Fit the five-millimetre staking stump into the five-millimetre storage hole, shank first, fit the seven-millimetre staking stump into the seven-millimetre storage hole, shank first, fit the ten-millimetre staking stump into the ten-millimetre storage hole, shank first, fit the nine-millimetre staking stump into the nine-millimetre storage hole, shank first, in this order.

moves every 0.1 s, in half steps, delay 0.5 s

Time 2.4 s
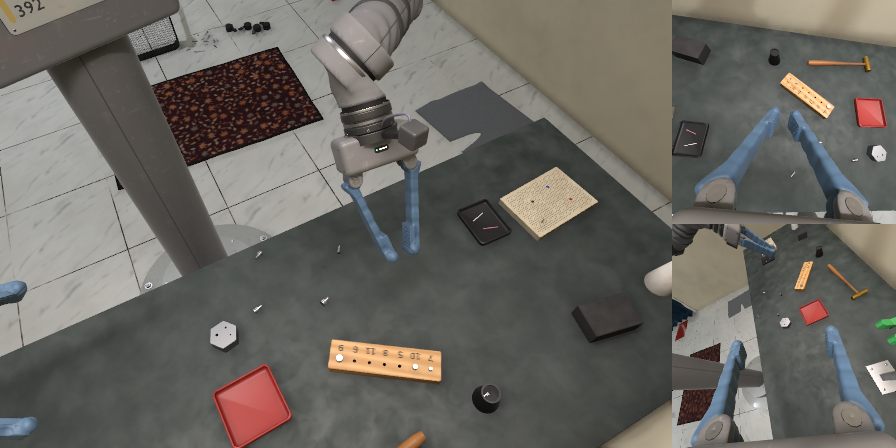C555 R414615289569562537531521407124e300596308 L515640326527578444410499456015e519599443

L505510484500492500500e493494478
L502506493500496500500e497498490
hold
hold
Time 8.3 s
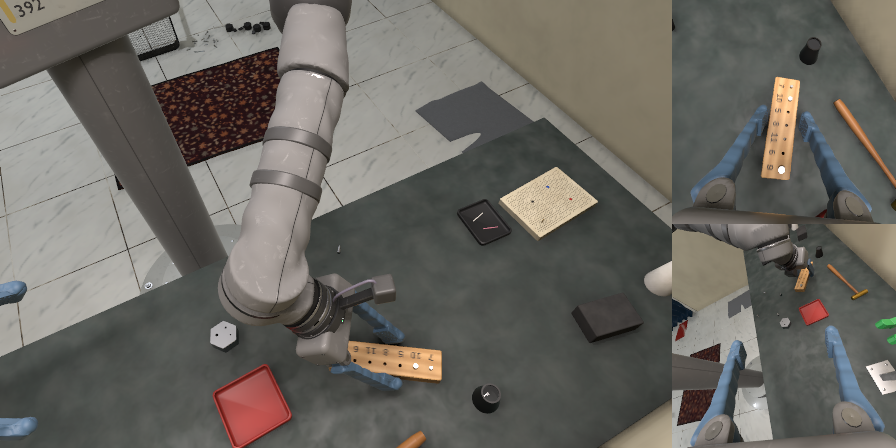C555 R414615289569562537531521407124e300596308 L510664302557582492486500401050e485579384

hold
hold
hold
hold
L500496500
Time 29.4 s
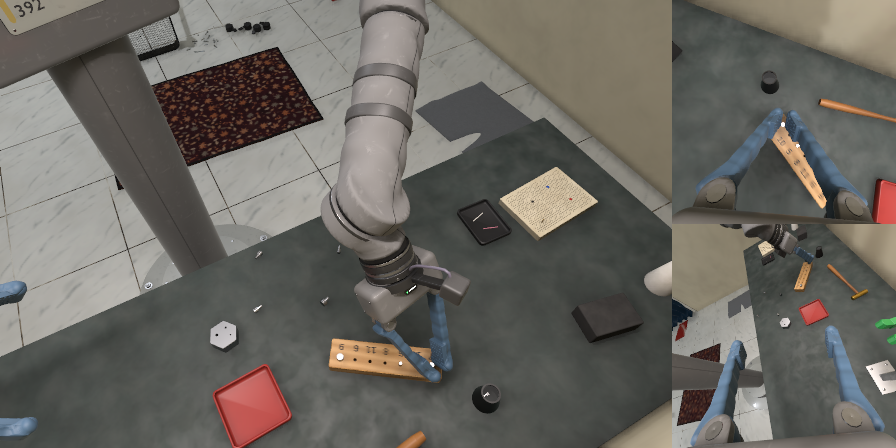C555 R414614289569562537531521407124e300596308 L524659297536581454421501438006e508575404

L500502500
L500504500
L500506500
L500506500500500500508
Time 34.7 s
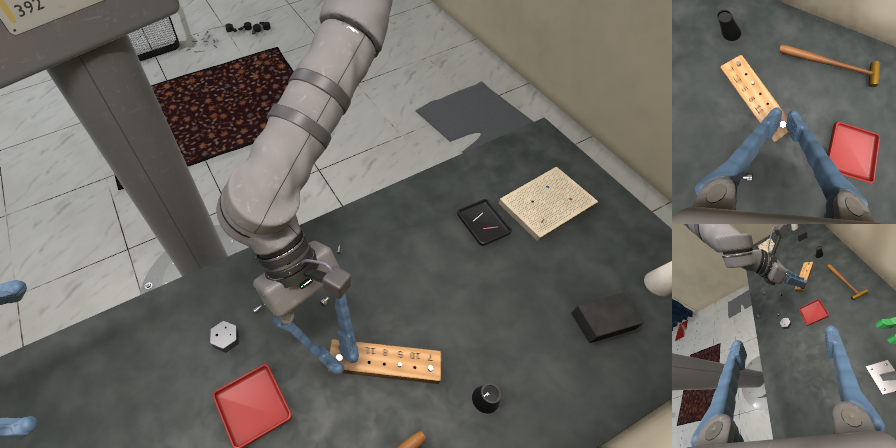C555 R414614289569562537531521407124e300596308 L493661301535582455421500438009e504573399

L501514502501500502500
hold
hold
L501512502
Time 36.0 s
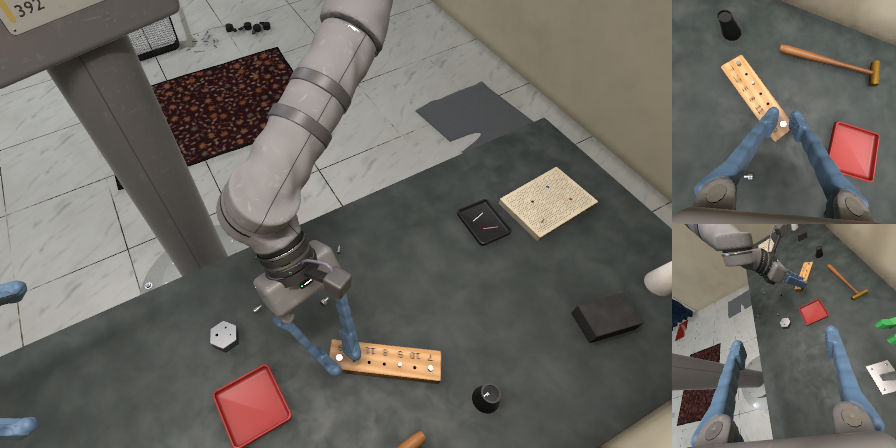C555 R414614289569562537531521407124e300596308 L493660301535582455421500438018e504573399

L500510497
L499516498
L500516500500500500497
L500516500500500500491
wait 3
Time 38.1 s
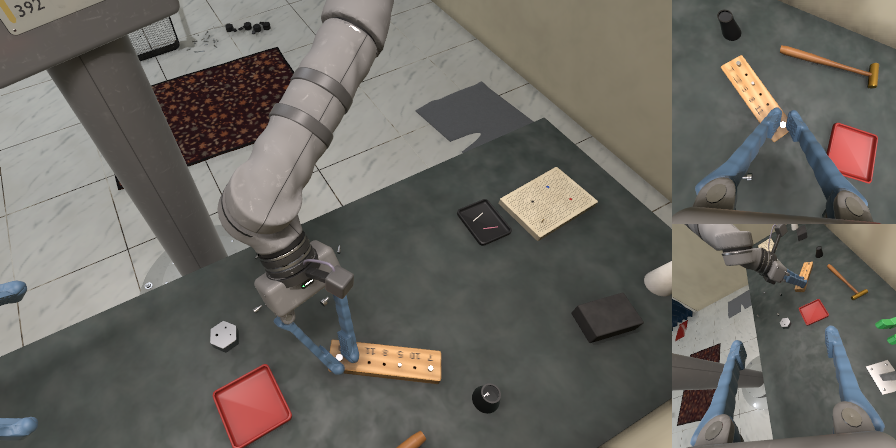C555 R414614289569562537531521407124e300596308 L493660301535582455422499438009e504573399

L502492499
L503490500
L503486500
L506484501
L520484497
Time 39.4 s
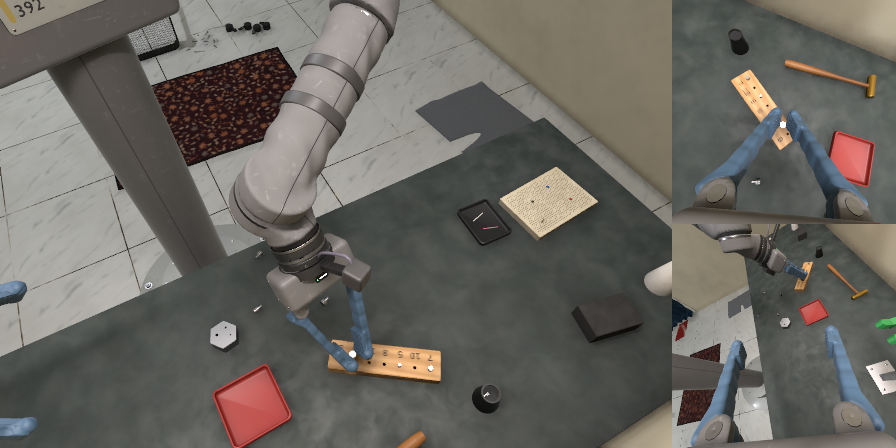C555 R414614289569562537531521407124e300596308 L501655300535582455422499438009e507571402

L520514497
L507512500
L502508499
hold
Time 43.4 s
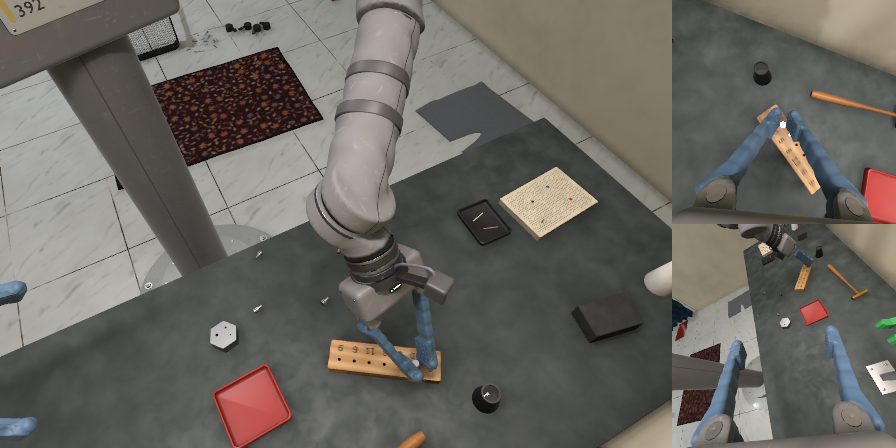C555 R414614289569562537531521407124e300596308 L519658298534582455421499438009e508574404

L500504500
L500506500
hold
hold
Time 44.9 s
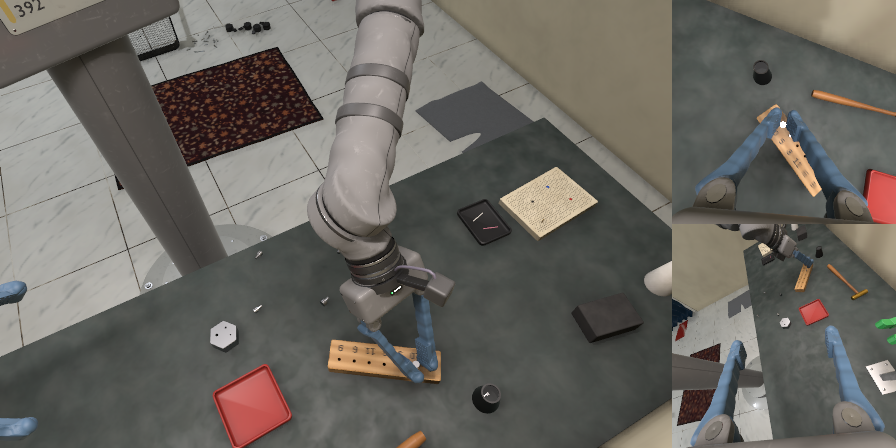C555 R414614289569562537531521407124e300596308 L519659297534582455421499438009e508574404

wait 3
L498496501
L498492504
L492490513
L486492525
L476494535
L472498540
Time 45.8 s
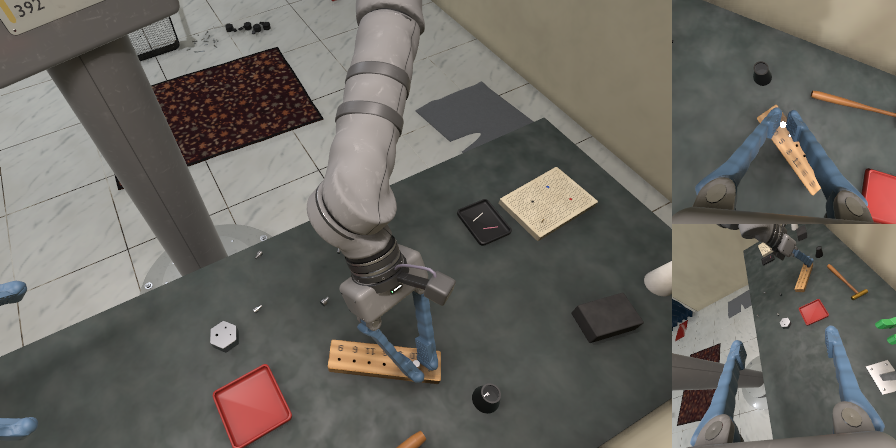C555 R414614289569562537531521407124e300596308 L519658297534582455421499438009e508574404

L474502539
L478506534
L485512523
L491516512
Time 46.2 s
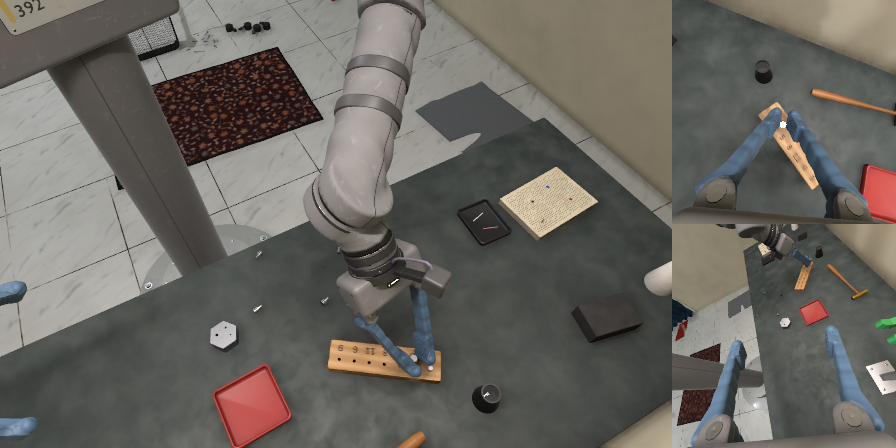C555 R414614289569562537531521407124e300596308 L517657300534582455421499438009e510572407

L497516502
L499512498
L499506496
L500502493
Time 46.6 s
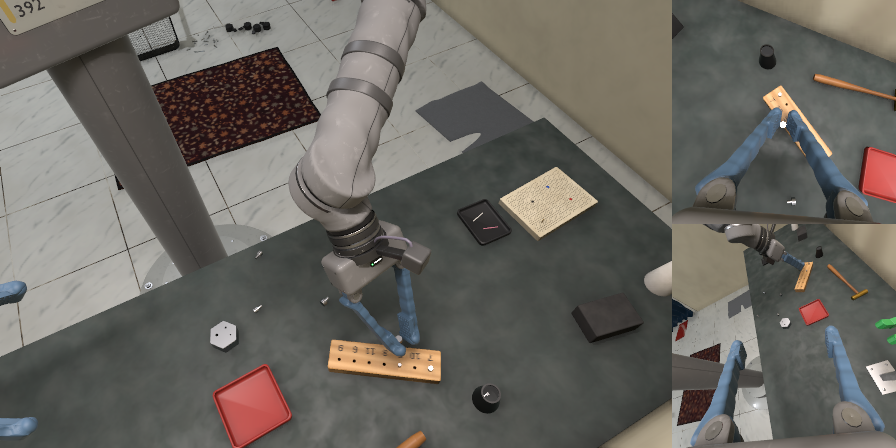C555 R414614289569562537531521407124e300596308 L513657307534582454421499438009e513572411

L500500493
L498500494
L498500494
L498500494
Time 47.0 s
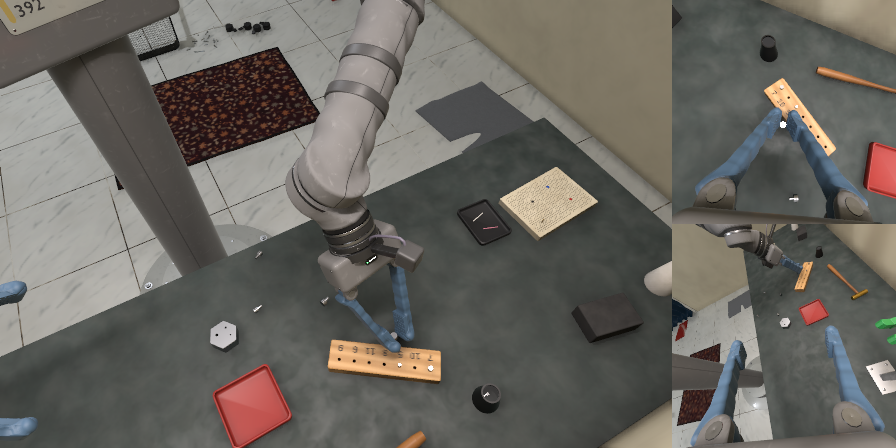C555 R414615289569562537531521407124e300596308 L512660308534582455421499438009e513573410

L501500494
L499500496
L499500496
hold
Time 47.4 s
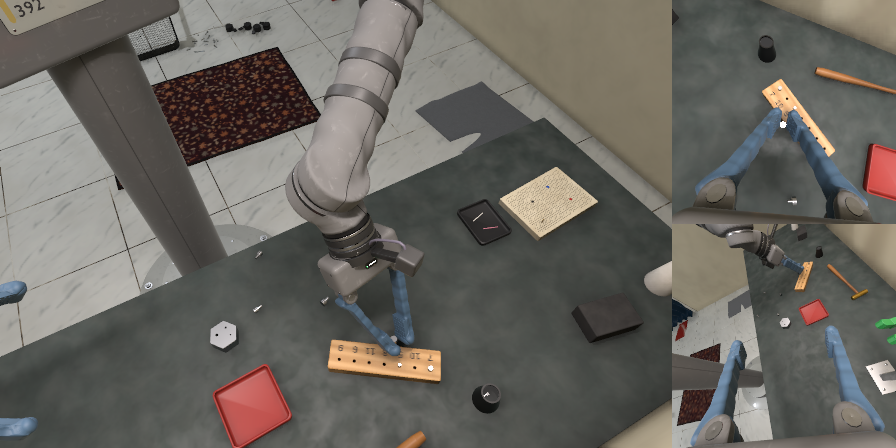C555 R414614289569562537531521407124e300596308 L512660307534582455421499438009e512573409

hold
hold
hold
hold
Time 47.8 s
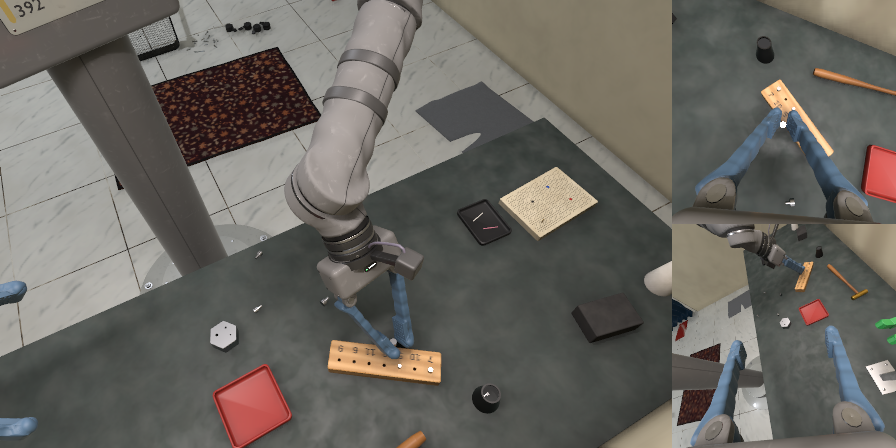C555 R414614289569562537531521407124e300596308 L512660306534582455421499438009e512573409

hold
hold
hold
L500496500
L501490502
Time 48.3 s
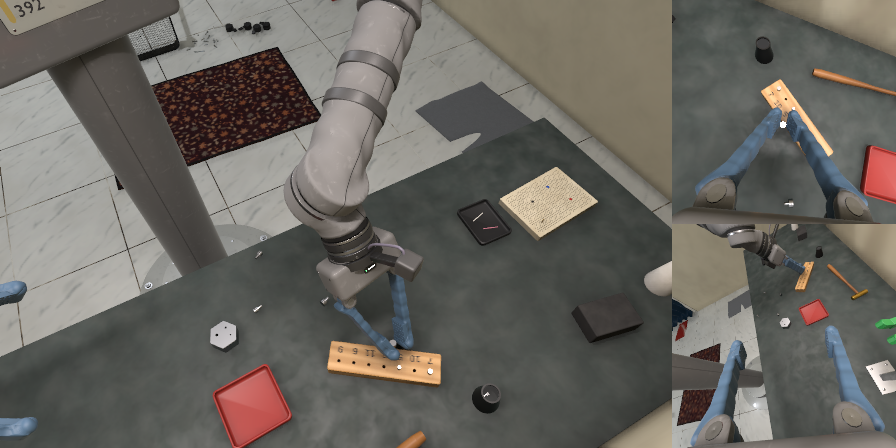C555 R414614289569562537531521407124e300596308 L512660305534582455421499438009e512574408

L506484501
L513482501e503482500
L525486494
L539492489
L547498486
L550500483
L551500482500498500500
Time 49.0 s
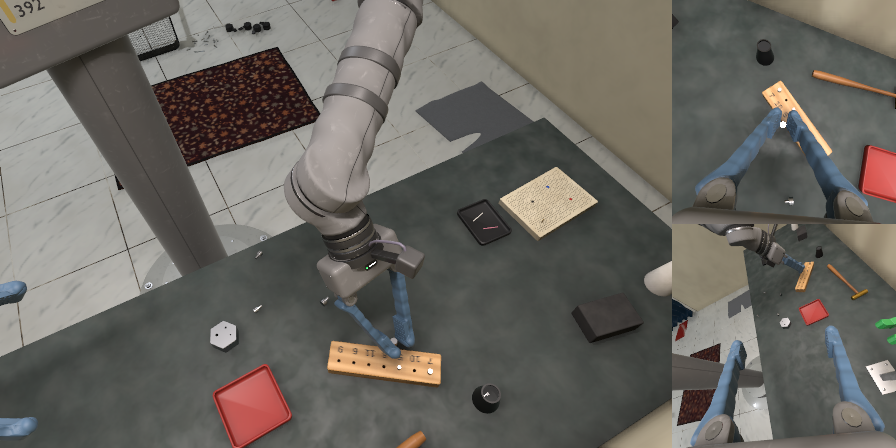C555 R414614289569562537531521407124e300596308 L513658305534582455421499438009e512572409

L551500482
L550502483
L541504485
L527510490
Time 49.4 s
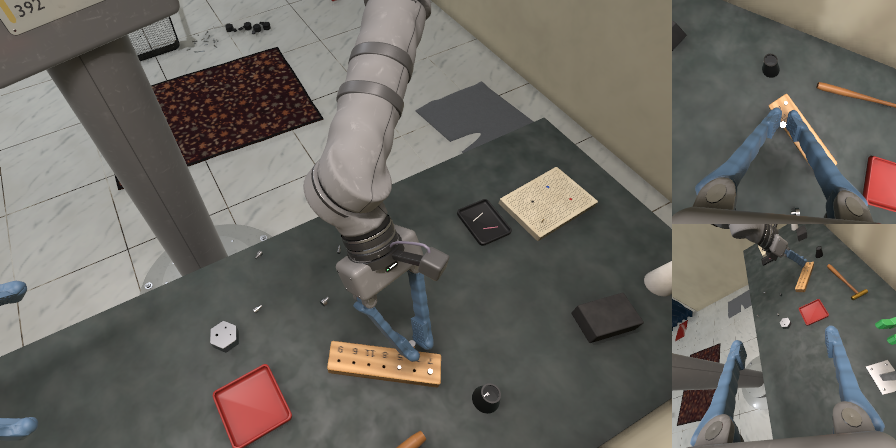C555 R414614289569562537531521407124e300596308 L520657303534582455421499438009e512572409

L514514495
L504516499
L500512500
L496506501
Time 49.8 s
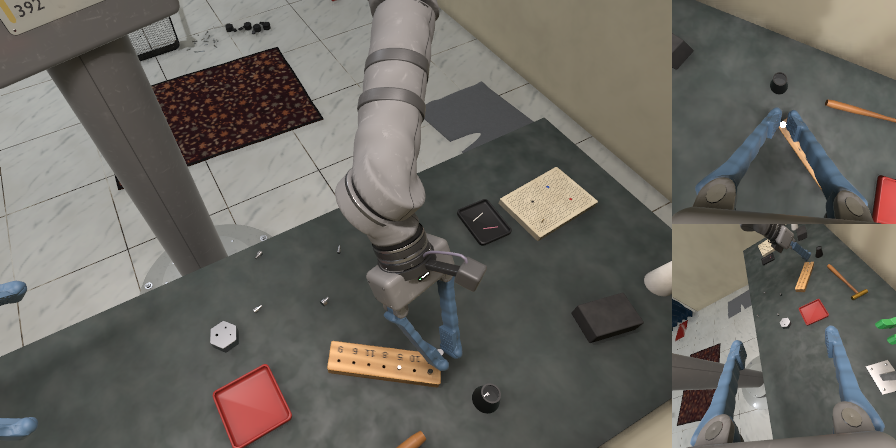C555 R414615289569562537531521407124e300596308 L529657300534583455422499438009e511574407

L496502501
L493502500
hold
L493500500
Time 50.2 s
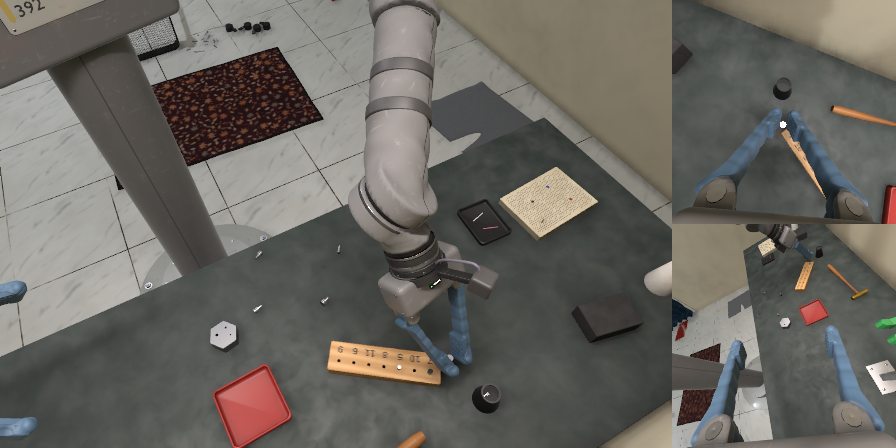C555 R414614289569562537531521407124e300596308 L531660299534582455422499438009e510576407

L494500502
L494500502
L496500501
L496500501
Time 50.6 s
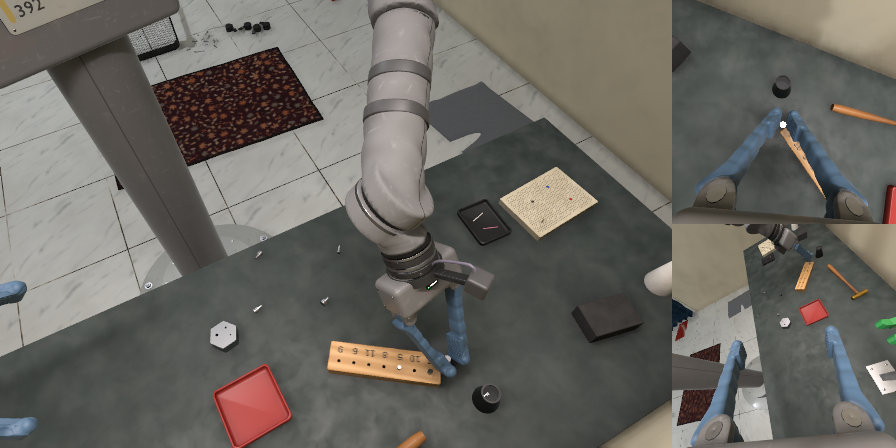C555 R414614289569562537531521407124e300596308 L530660299535582455422499438009e510576406

hold
hold
hold
hold
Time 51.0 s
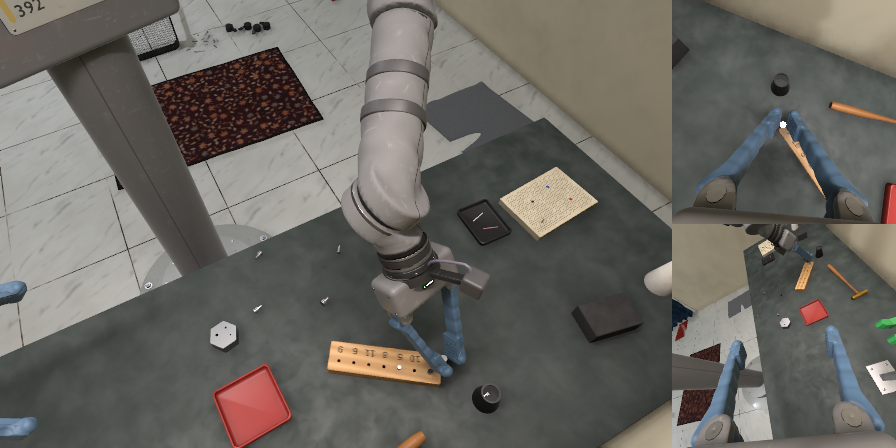C555 R414614289569562537531521407124e300596308 L529660300535582455422499438009e510576407

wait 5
L497500500
hold
L496500501
L496500501
L496500501
hold
L497500500
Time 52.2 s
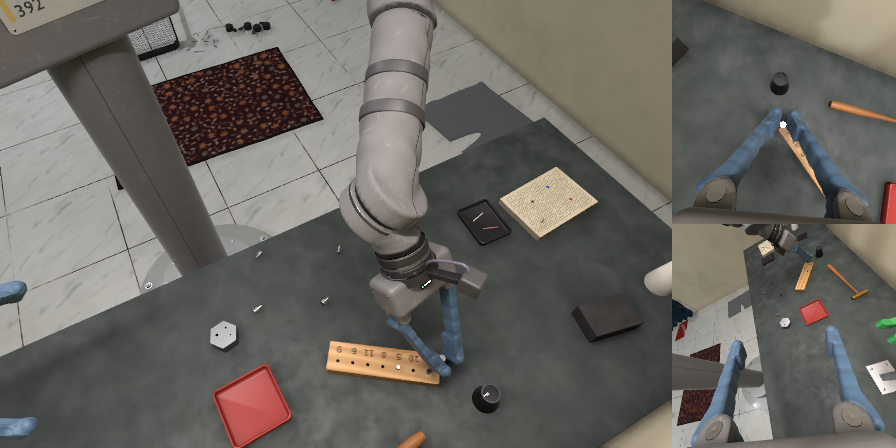C555 R414614289569562537531521407124e300596308 L528660300535582455422499438009e510576407

hold
hold
hold
hold
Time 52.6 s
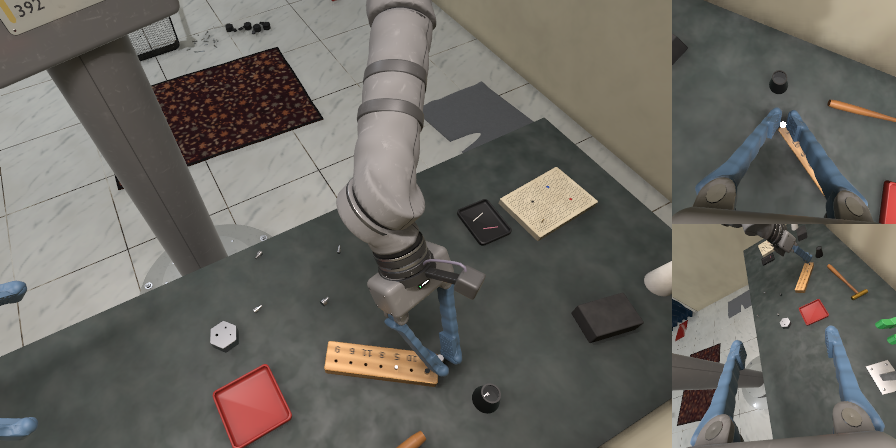C555 R414614289569562537531521407124e300596308 L527660300535582455422499438009e510575407

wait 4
L503498500
L504496499
L507492500
L503486498
L499482498501502502500
L485484496502502503500
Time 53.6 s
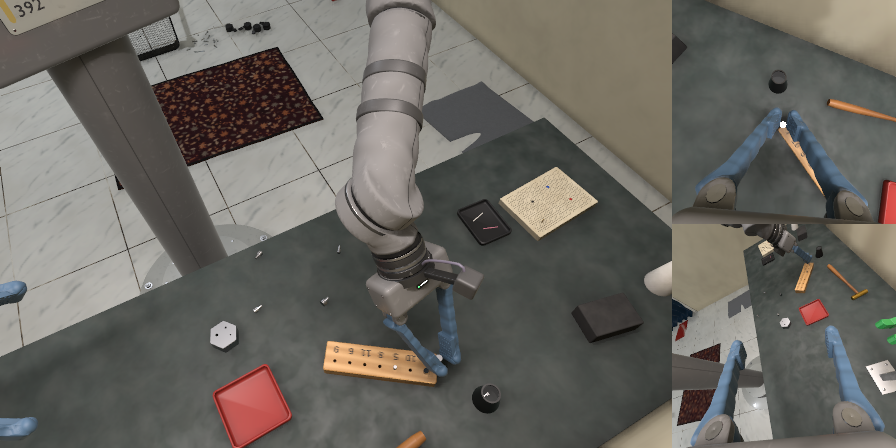C555 R414614289569562537531521407124e300596308 L527660300535582455422499438009e510575407

L475492493506500505500
L466498490508500507500
L464500489508500507500
L463502490506500508500
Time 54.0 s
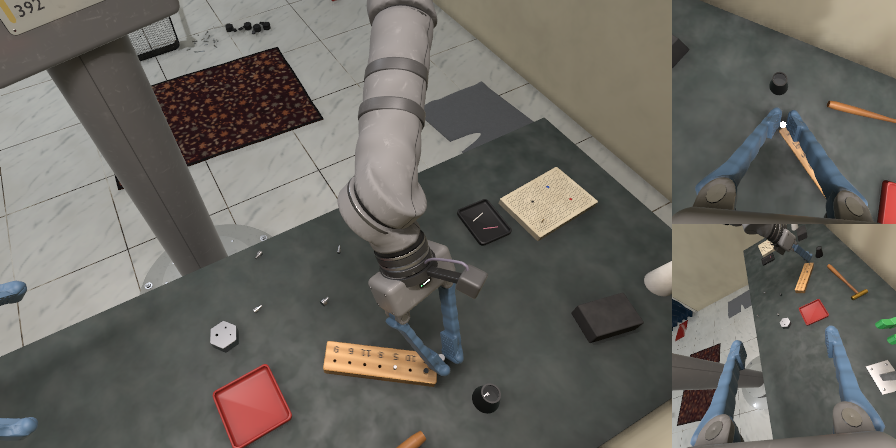C555 R414614289569562537531521407124e300596308 L528658300535582455422499438009e510574407

L467502492506500508500
L472506493505500506500
L485510496504500505500
L493512498
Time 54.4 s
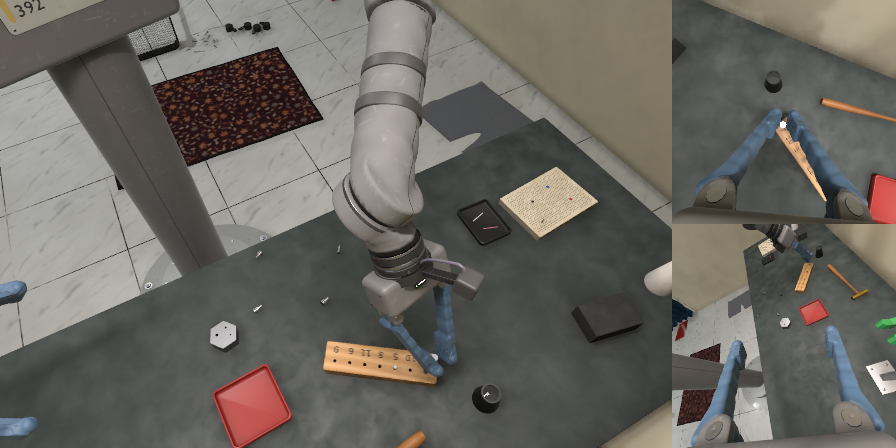C555 R414615289569562537531521407124e300596308 L523657298531585458421498438009e508573404

hold
L497504500
hold
hold
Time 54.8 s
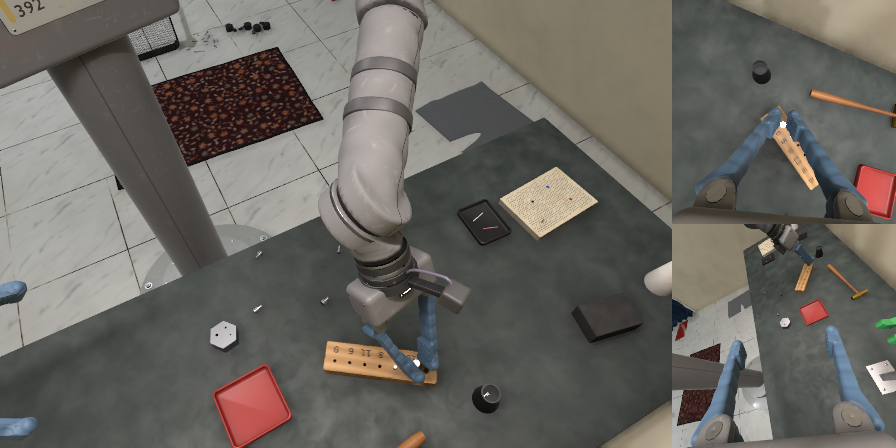C555 R414614289569562537531521407124e300596308 L518657297528588460422497438009e506573401

hold
hold
hold
hold
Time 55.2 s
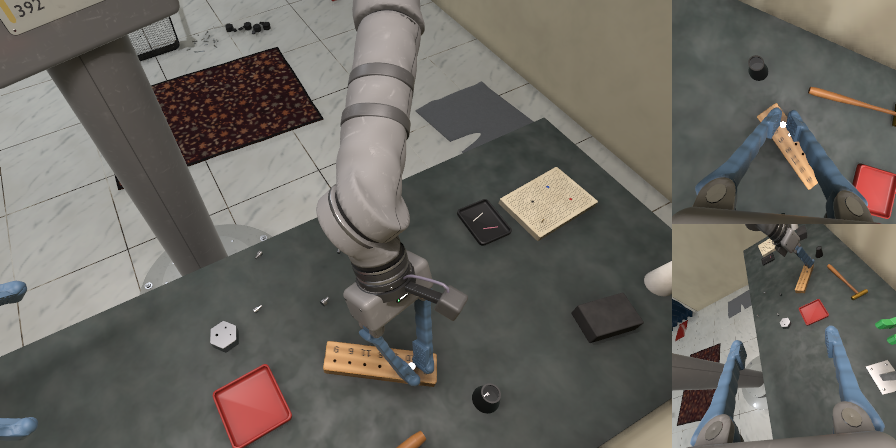C555 R414614289569562537531521407124e300596308 L517659297527588461422497438009e506574401

L500502500
L500504500
hold
L500504500
L500504500
L500506500
hold
L500504500
hold
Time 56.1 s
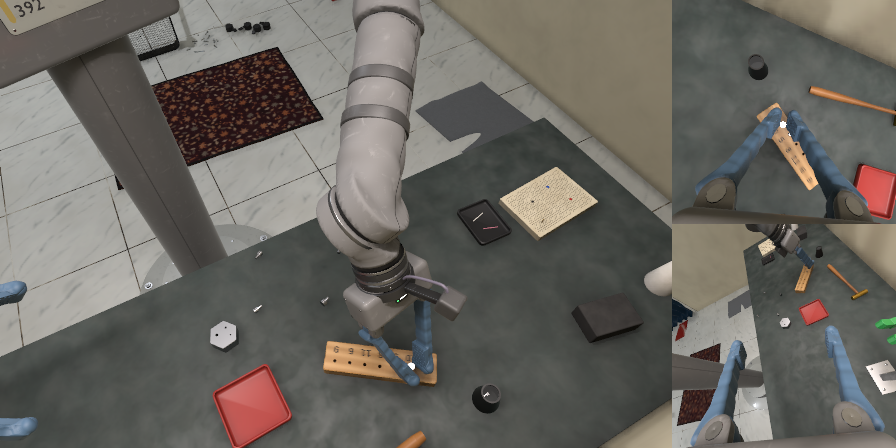C555 R414615289569562537531521407124e300596308 L517659297527588461422497438009e506575401

hold
hold
hold
L500502500
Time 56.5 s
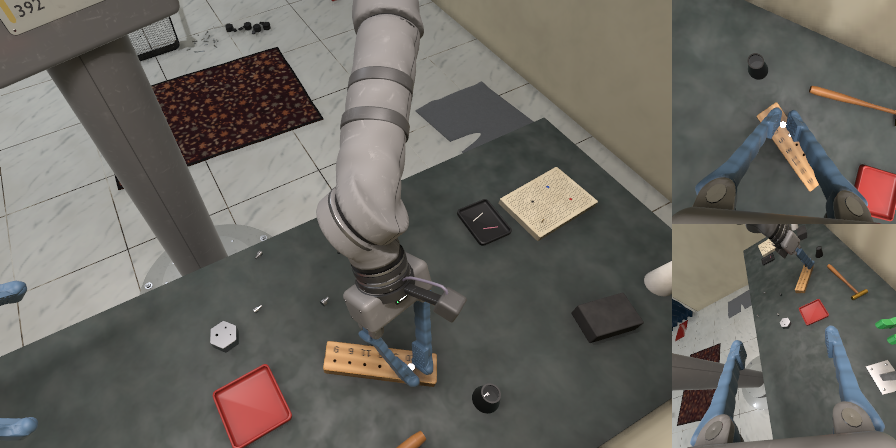C555 R414614289569562537531521407124e300596308 L517660297527588461422497438009e506575401

hold
L500504500
hold
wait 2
L500500500502500499508
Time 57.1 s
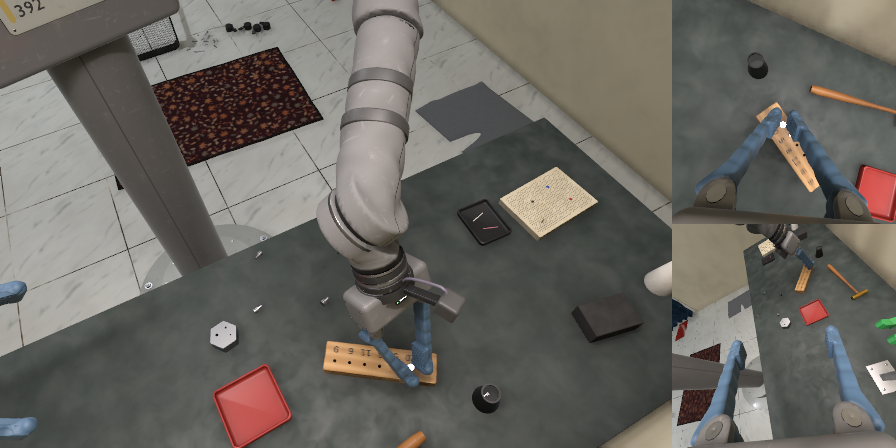C555 R414614289569562537531521407124e300596308 L517661297527588461422497438009e506575401

hold
hold
hold
hold
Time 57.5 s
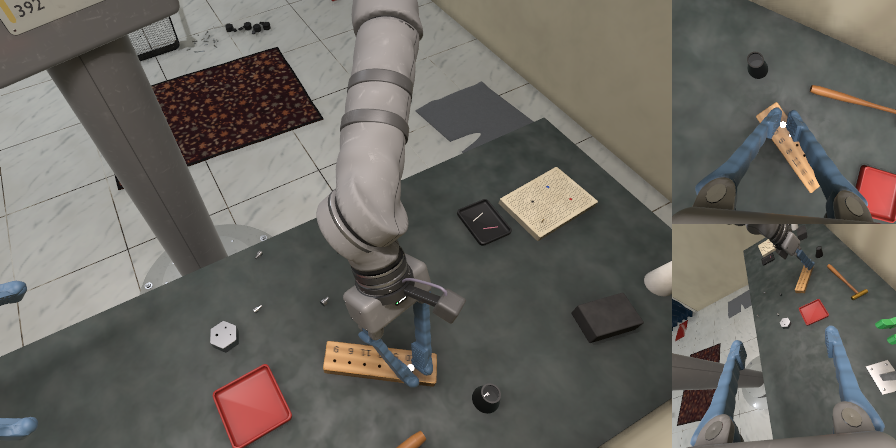C555 R414614289569562537531521407124e300596308 L517661297527588461422497438009e505576401

hold
hold
hold
L502496499
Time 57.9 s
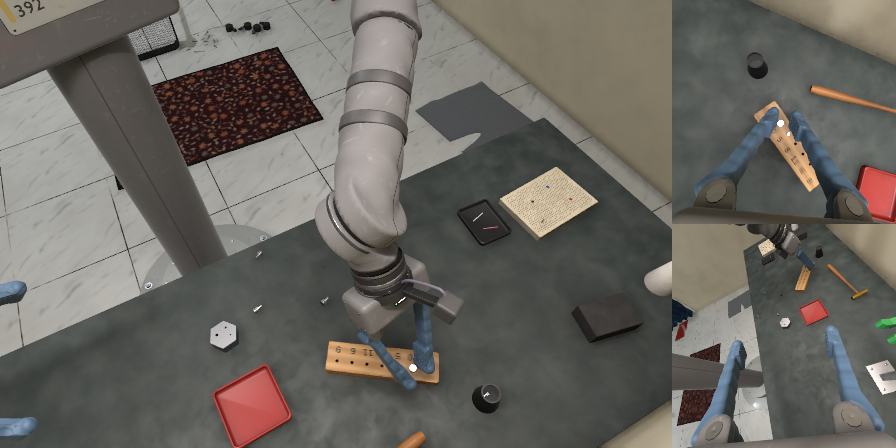C555 R414614289569562537531521407124e300596308 L517661297528588461422497438017e505575400

L500490500
L497480502500502500500
L490474510501506502508
L473474525507518502500
L452482543512530503500
L431490561518542504500
L415496573521552505500e527464537
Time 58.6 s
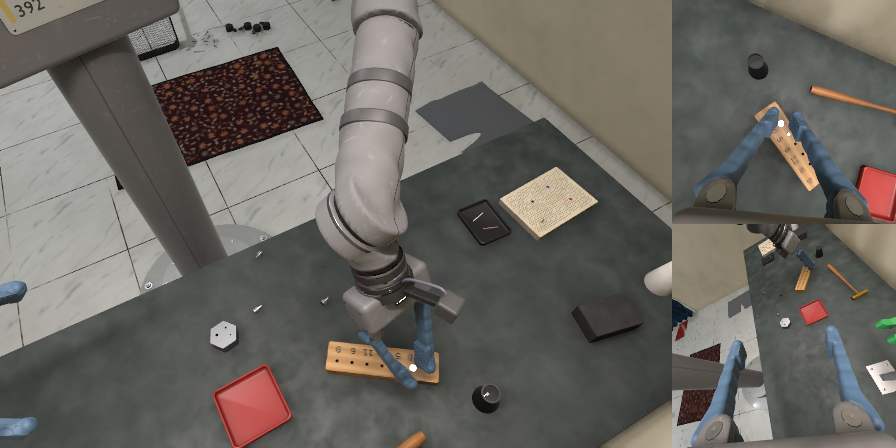C555 R414615289569562537531521407124e300596308 L517659297527588461421497438018e506574401

L406500582522558506500
L404500583523560508500
L404502586525558507500
L403502584525558504500
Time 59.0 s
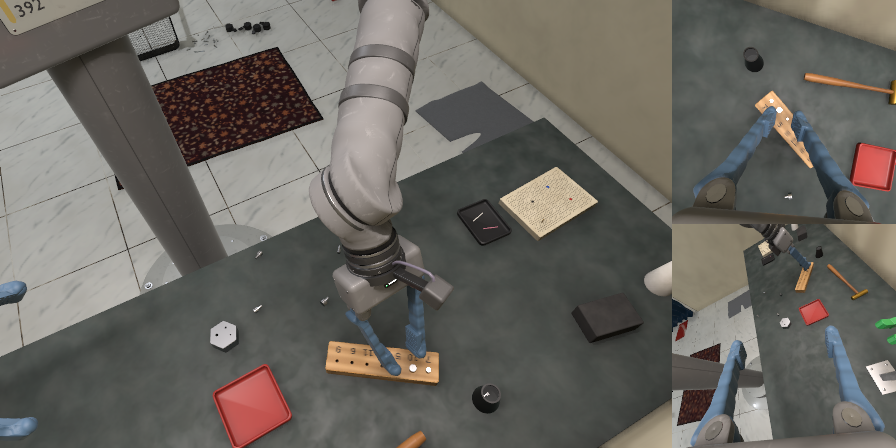C555 R414614289569562537531521407124e300596308 L510655303521591463413500451026e510570405

L404506586526558501500
L404508586526560498500
L404510583525560497500
L404510583525560494500
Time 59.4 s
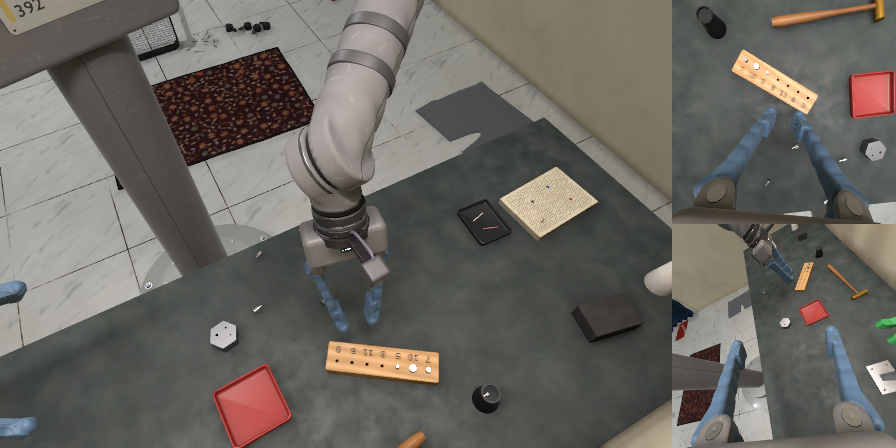C555 R414614289569562537531521407124e300596308 L493655318506595471401501485026e514564411

L408514580524556495500
L416516574521552495500
L437520559518540497500
L457522539513528498500
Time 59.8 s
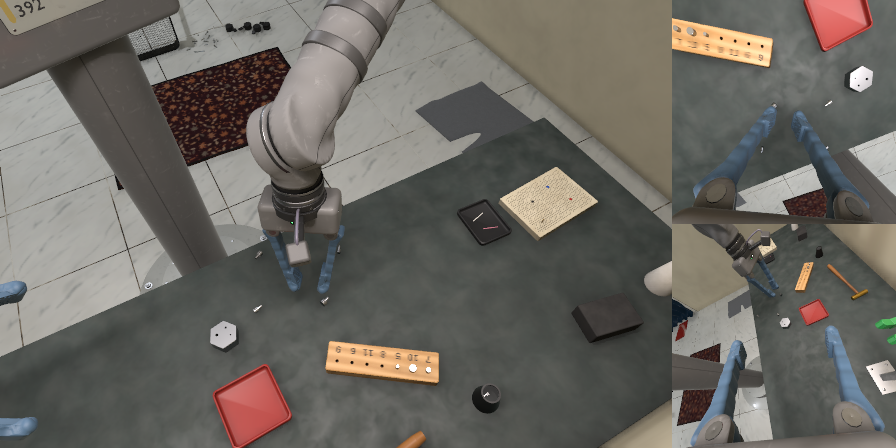C555 R414614289569562537531521407124e300596308 L476656333499599484402503521026e514560411

L478522521
L490518510
hold
hold
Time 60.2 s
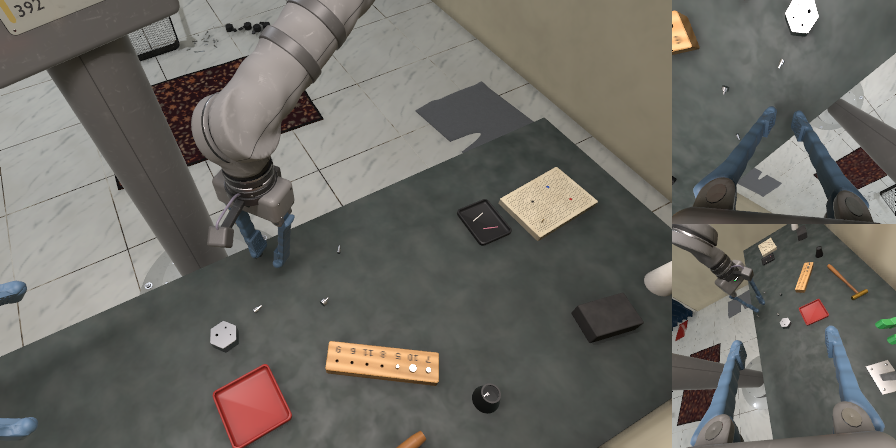C555 R414614289569562537531521407124e300596308 L461659346500600497414502551026e510557406

hold
hold
hold
hold
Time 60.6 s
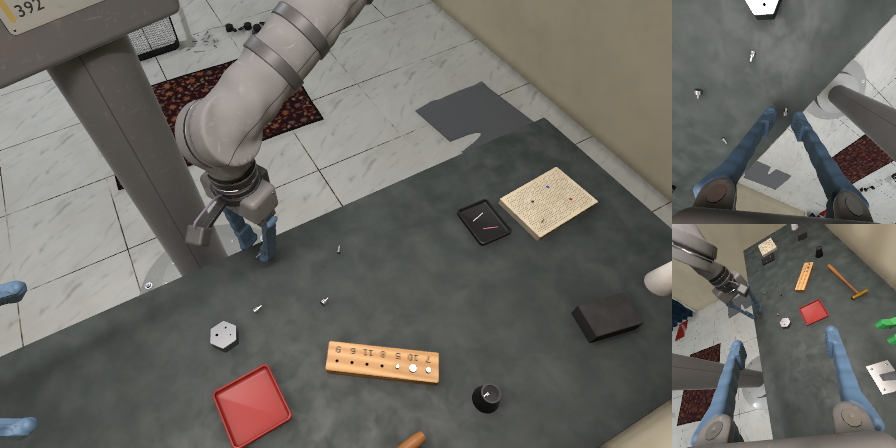C555 R414614289569562537531521407124e300596308 L459662349500600500417500556026e509558404

hold
L499506498500502500491
L499510498500504500500
L499514498
L499514498500504500500
L499516498
L499518498
L500518500
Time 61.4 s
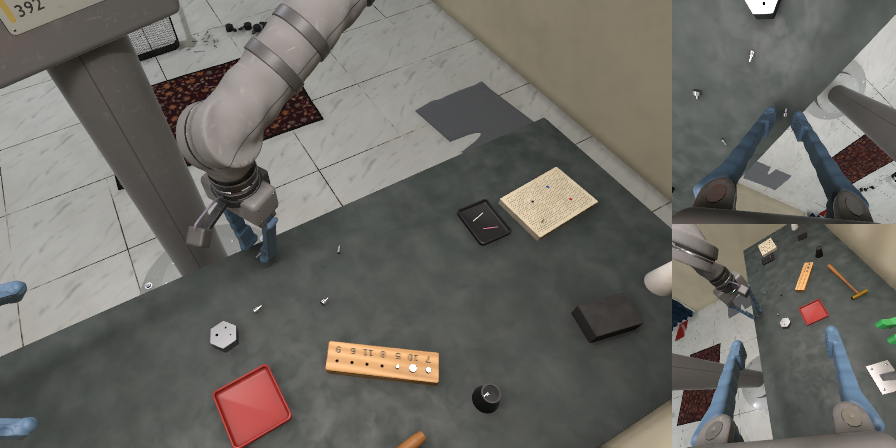C555 R414615289569562537531521407124e300596308 L459663349500600500418500557026e508559403

L500518500
L500514500
L500514500500500500492
hold
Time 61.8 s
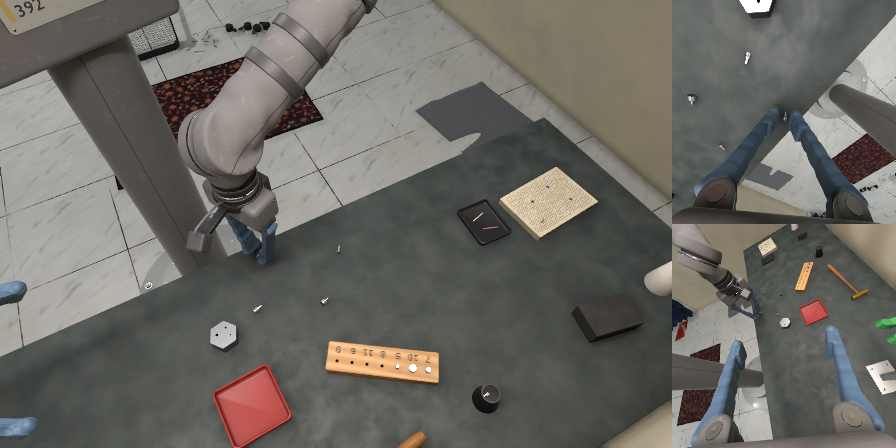C555 R414615289569562537531521407124e300596308 L458666348500600500419500558017e508561402

hold
hold
hold
hold
hold
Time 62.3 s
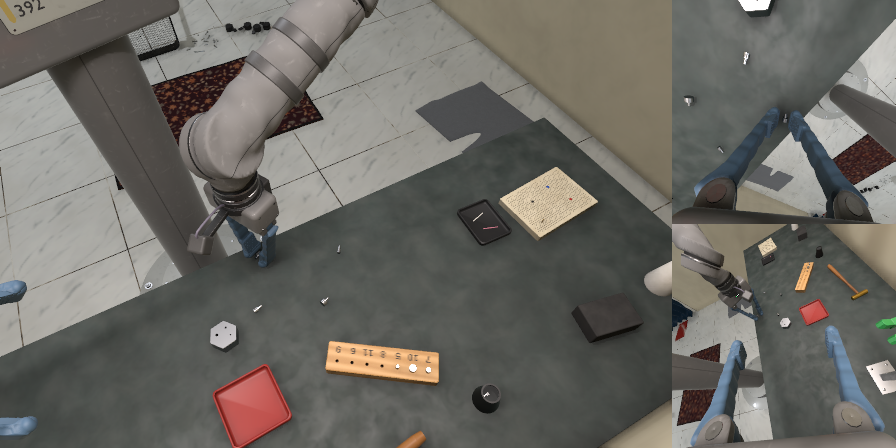C555 R414614289569562537531521407124e300596308 L458667348500600500419500558016e508561402

hold
L498508501
L498502501
L498498501
L498494501
L500492500
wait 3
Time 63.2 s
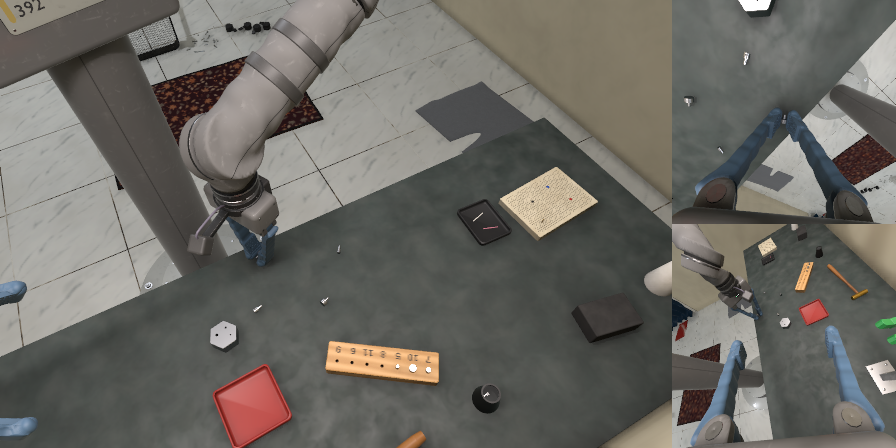C555 R414615289569562537531521407124e300596308 L458667348500600500419500558008e508561402

L500498500
L502494499500498500500
L505488494500494500500
L512484486498486501500
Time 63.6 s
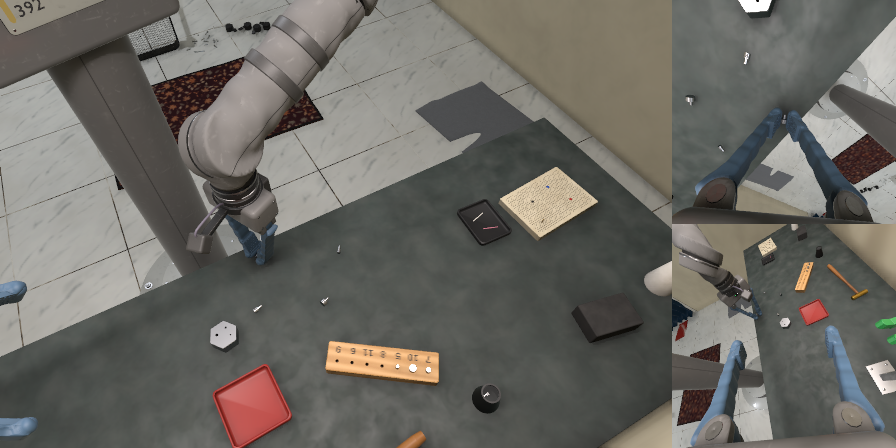C555 R414614289569562537531521407124e300596308 L458666348500600500419500558008e508561403

L521482472496474501500
L532480459494462502500
L542482442492448503500e504500505
L550484433490438503500
L555488427488434501500
L555490427487432499500
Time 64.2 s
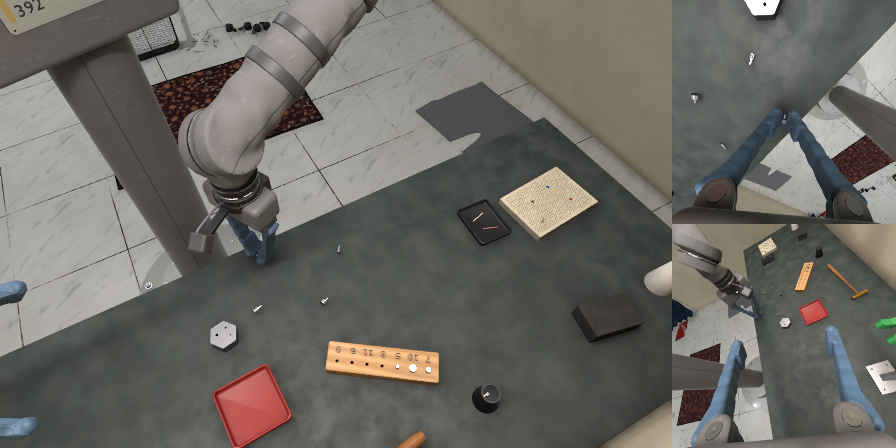C555 R414614289569562537531521407124e300596308 L460664347500600499416500554008e509560403

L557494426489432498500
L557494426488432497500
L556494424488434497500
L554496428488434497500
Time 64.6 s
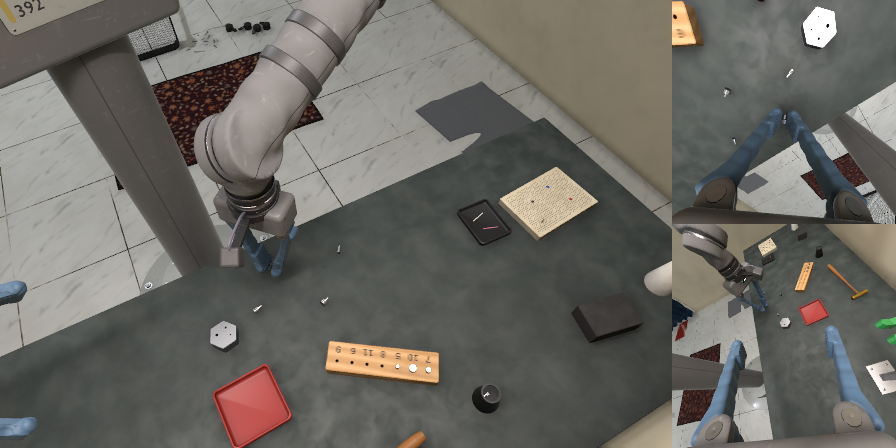C555 R414615289569562537531521407124e300596308 L467661337499600494403501524008e509561404

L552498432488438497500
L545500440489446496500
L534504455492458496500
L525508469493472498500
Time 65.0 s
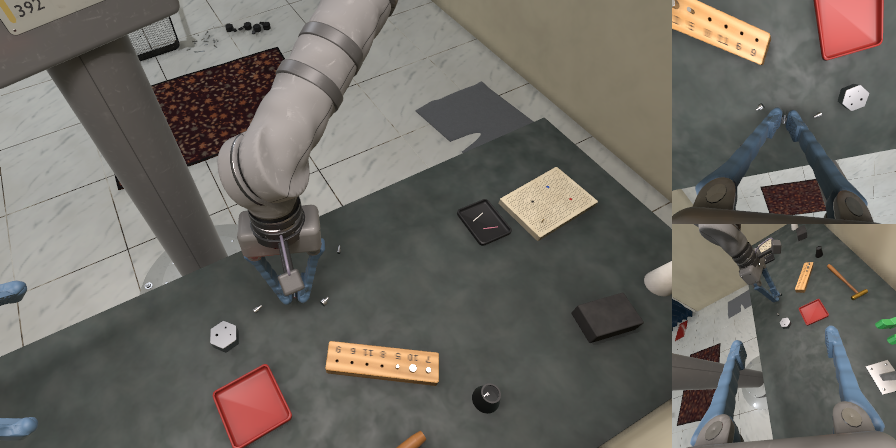C555 R414615289569562537531521407124e300596308 L477659323504599488402501482008e507564401

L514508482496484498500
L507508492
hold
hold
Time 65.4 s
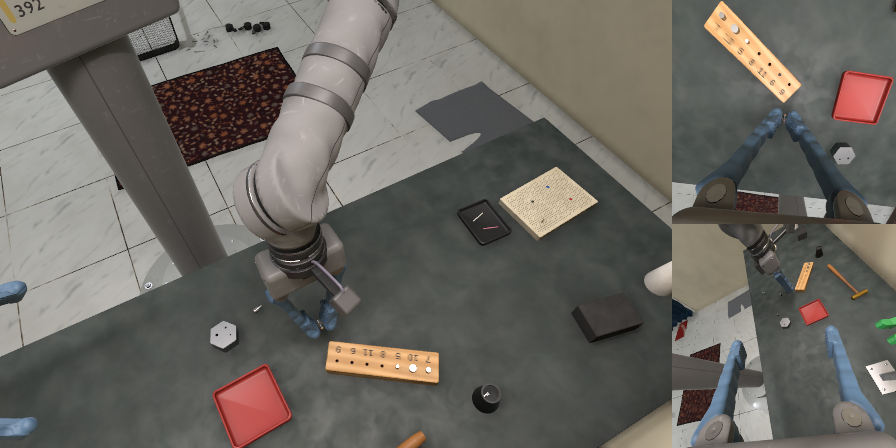C555 R414615289569562537531521407124e300596308 L486659312510598485415501447008e502567396

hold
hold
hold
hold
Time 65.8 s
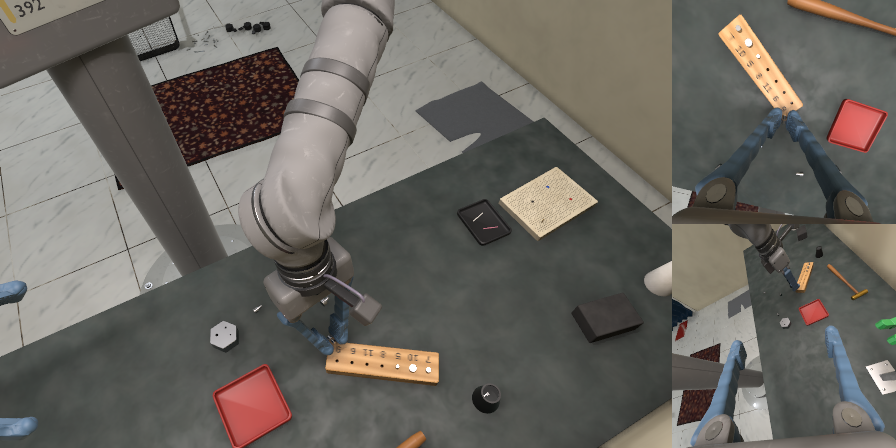C555 R414614289569562537531521407124e300596308 L489660308513598484421500439008e501568395

hold
L498504501
L498508501
L498512501
L497510500
hold
L500504500500500500507
hold
